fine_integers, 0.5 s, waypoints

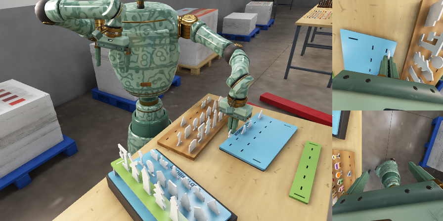R 438 -105 312, 2 -16 -99, -28 -95 15, 110. L 597 356 88, -1 -1 -100, -72 -70 2, 3. Base. Camera 1323 88 627, -86 1 -52, 3 100 -3
43843,-10535,31194,29522,-4252,691,11000,59664,35627,8808,28817,-12147,-153,309,0,0,0

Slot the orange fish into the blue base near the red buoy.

43817,-10545,31201,29521,-4252,683,11000,59775,35884,5433,28869,-12255,-12,8,-21,15,-4
